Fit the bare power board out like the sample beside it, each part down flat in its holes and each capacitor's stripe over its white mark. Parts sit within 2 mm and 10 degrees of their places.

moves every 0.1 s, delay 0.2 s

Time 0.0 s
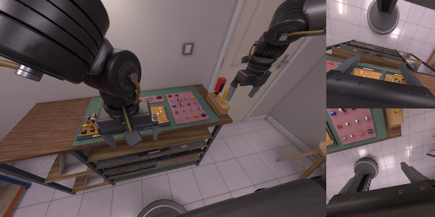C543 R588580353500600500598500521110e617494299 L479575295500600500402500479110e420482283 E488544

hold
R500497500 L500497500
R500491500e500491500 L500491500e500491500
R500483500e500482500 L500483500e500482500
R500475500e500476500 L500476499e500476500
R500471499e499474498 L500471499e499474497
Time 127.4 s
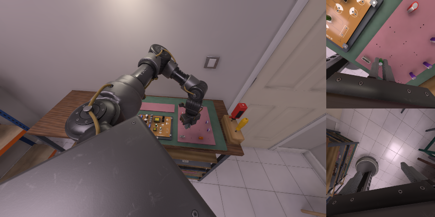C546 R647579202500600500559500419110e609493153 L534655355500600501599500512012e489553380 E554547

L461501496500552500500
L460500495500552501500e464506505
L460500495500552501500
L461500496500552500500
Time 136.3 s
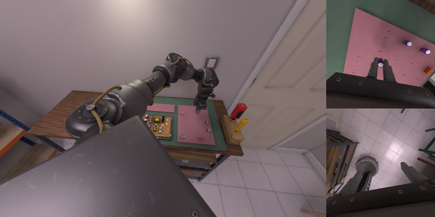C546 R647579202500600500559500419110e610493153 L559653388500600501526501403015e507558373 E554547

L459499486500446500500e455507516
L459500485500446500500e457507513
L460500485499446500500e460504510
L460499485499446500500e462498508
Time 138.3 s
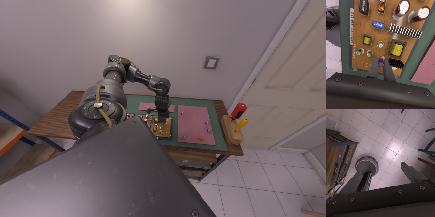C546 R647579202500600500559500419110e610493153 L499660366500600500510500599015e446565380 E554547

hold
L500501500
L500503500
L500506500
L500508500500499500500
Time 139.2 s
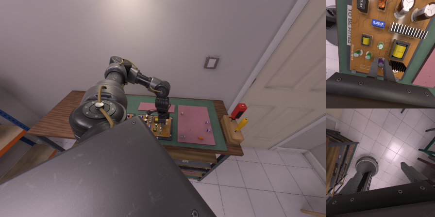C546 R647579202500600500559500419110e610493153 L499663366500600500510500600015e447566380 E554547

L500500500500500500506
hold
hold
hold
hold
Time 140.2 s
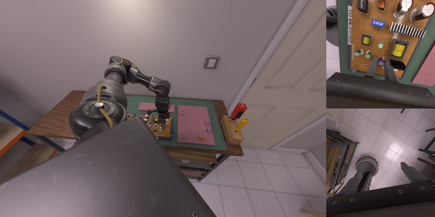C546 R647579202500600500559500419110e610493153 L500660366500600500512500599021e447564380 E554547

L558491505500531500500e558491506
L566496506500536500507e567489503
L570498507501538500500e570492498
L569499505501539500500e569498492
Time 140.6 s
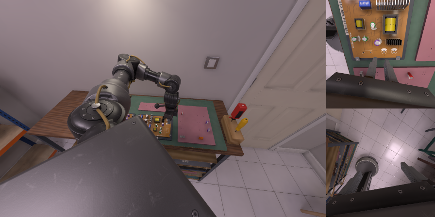C546 R647579202500600500559500419110e610493153 L518654368500600499545500589021e468561382 E554547

L570499505501539500500e569499487
L569500505500539500500e567497482
L569501505500538499500e565495478
L565501505500536499500e562497475
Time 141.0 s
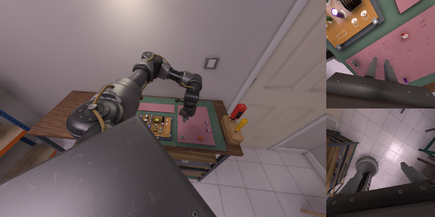C546 R647580202500600500559500419110e610494153 L549655370499600500588501548025e495561378 E554547

L558502505501533499500e555500473
L547504504501527500500e547501471
L538506504501521499500
L526510503500515499500
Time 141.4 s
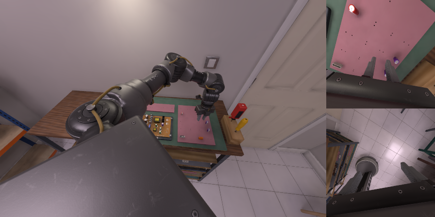C546 R647579202500600500559500419110e609493153 L570654372500600500600500508028e518559367 E554547

L513513502500508499500
L505511501
L500506501501501500500
hold
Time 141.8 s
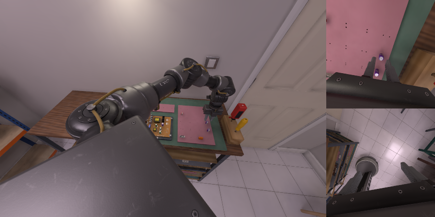C546 R647579202500600500559500419110e610493153 L580659373500600500600500490028e526562360 E554547

L499500500500500500500
hold
L500500500
L500501500
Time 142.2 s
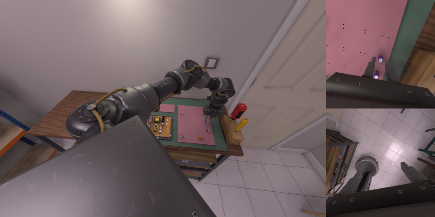C546 R647579202500600500559500419110e610493153 L580659373500600500599500490028e526563360 E554547

L500509500
L500517500
L500517500
L500511500
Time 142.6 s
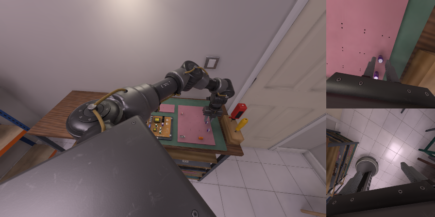C546 R647579202500600500559500419110e610493153 L580663373500600500599500490028e527565359 E554547

L500505500
hold
hold
L499499500500500500472
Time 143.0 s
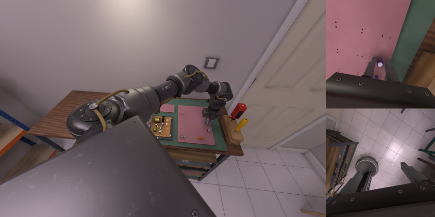C546 R647579202500600500559500419110e610493153 L580666373500600500599500490028e527567358 E554547

hold
L500500500
hold
hold
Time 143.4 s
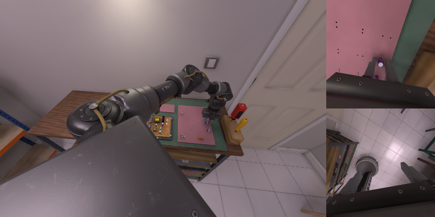C546 R647579202500600500559500419110e610493153 L580665373500600500599500490015e527567359 E554547

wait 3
L499489500
L496479500500502500500
L484474502500510500500
L467477502500521500500
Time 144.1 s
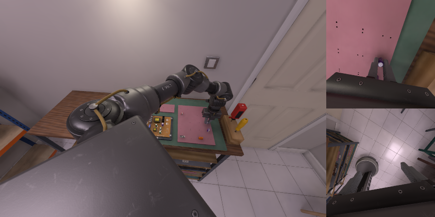C546 R647579202500600500559500419110e610493153 L580663373500600500599500490015e526564360 E554547

L448484505500532500500
L435491506500540500500
L427497507499545501500
L427499506499547501500e438483525
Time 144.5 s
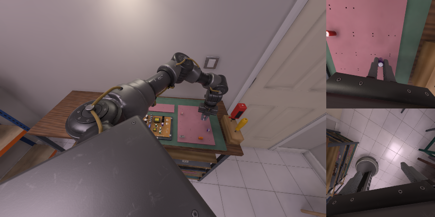C546 R647579202500600500559500419110e610493153 L565655374500600501591500458015e508555373 E554547

L426500505499547501500e436487520
L429500504499546500500e432496516
L433501504500543500500e430507512
L440503505500538500500
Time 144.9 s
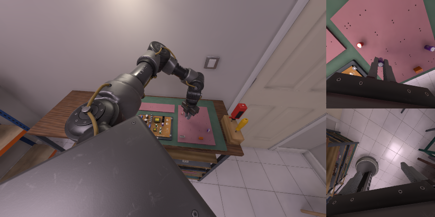C546 R647579202500600500559500419110e610493153 L532655377500600500541500409015e482551381 E554547

L450507505500531501500
L463509504500524500500
L478512502500515500500e479511499
L489512500500508501500e490513499
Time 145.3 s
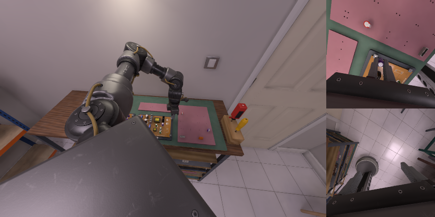C546 R647579202500600500559500419110e610493152 L514656378500600500501500400015e462553382 E554547

L496508500
hold
hold
hold
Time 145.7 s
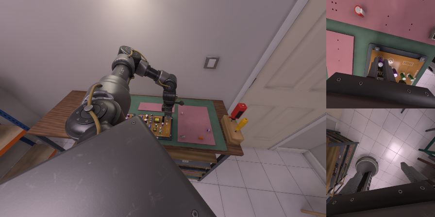C546 R647579202500600500559500419110e610493153 L509660378500600500490500401015e459556382 E554547

L501501500
L501503500
L500506500
L500508500
L500506500
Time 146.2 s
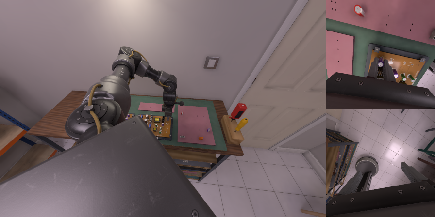C546 R647579202500600500559500419110e610493153 L509661379500600500490500401015e459557382 E554547

L500502500500500499500
hold
hold
L500501500500500500510
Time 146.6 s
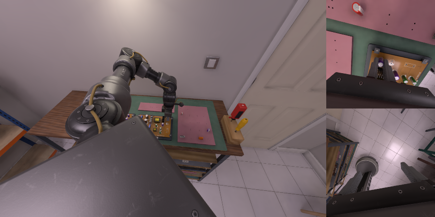C546 R647579202500600500559500419110e610493153 L509663379500600500490500400015e459558382 E554547

L500501500500500500506
hold
hold
L500497500
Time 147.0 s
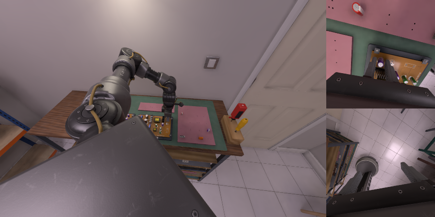C546 R647579202500600500559500419110e610493153 L509663379500600500490500400025e459558382 E554547

L501489499
L504480499500498500500
L515478495500490500500
L529482490500481500500
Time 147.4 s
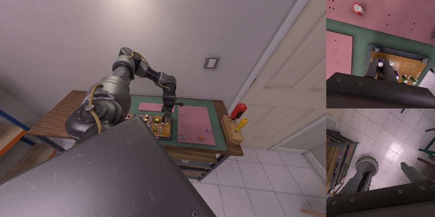C546 R647579202500600500559500419110e610493153 L510659378500600500491500400021e459556382 E554547

L548489484500470501500
L561495481500461501507
L570498478500455500500
L573499476500452500500e571507487
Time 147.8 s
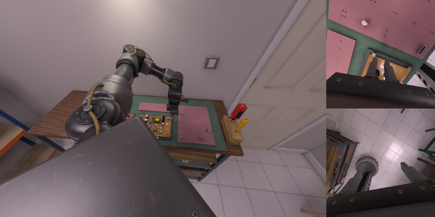C546 R647579202500600500559500419110e610493153 L523654374500600500520500402021e475555382 E554547

Re500500500 L572500476500452500500e570507481
L571499477500453500500e568508476
L566500478500456499500
L558504480500461499500
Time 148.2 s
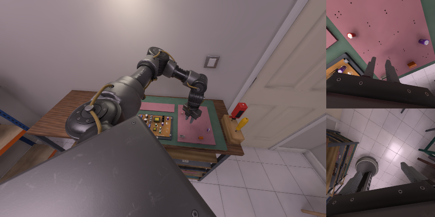C546 R647579202500600500559500419110e610493153 L555654364500600500581500441028e502558375 E554547

L549506484501468499500
L538508488500475500500
L523512493500484500500
L511512497500492500500
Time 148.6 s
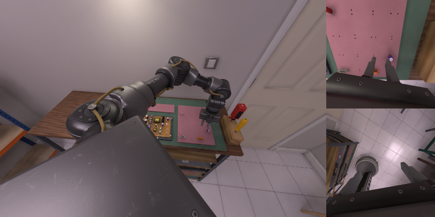C546 R647580202500600500559500419110e610493153 L575656357500600500598500483028e520564365 E554547

L503508500
hold
L500501500500500499500
hold
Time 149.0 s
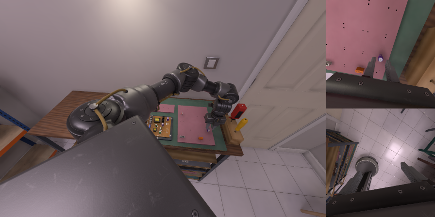C546 R647580202500600500559500419110e610493153 L578660356499600500600501490028e523566362 E554547

hold
L500508500
L499517500
L499518500
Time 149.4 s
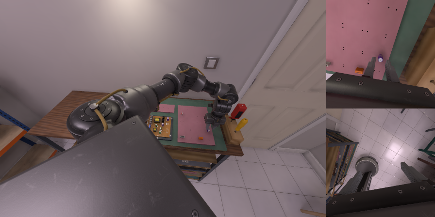C546 R647580202500600500559500419110e610493153 L578660356500600500600500490028e523567362 E554547

L500511500
L500505500
hold
L500500500
